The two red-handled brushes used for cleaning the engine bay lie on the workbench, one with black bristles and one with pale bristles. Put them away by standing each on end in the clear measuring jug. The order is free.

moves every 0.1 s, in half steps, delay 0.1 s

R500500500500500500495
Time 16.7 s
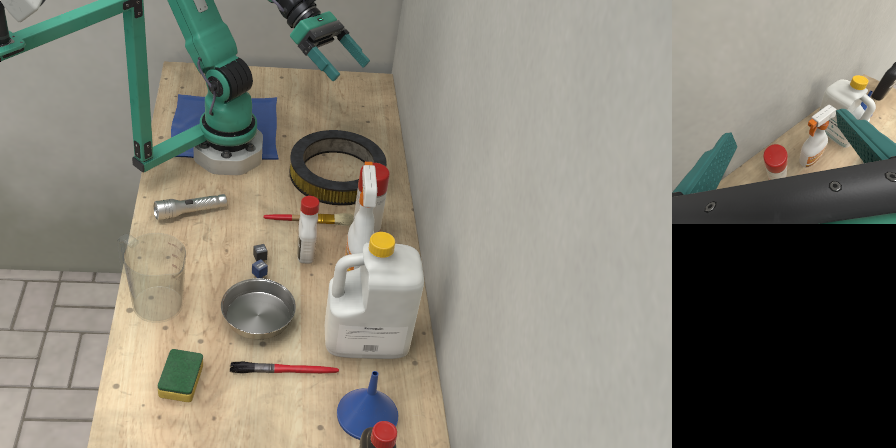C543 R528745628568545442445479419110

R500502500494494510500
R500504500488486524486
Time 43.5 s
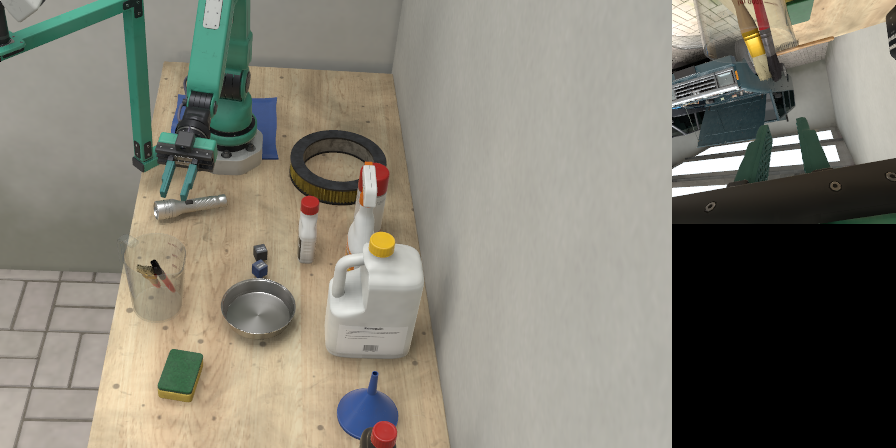C543 R445782568485526405599500485028

hold
hold
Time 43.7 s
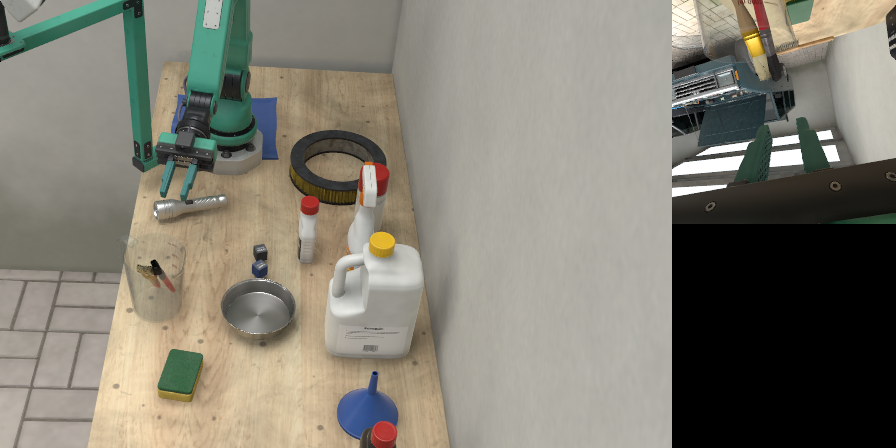C543 R445782568485526405599500485028

done
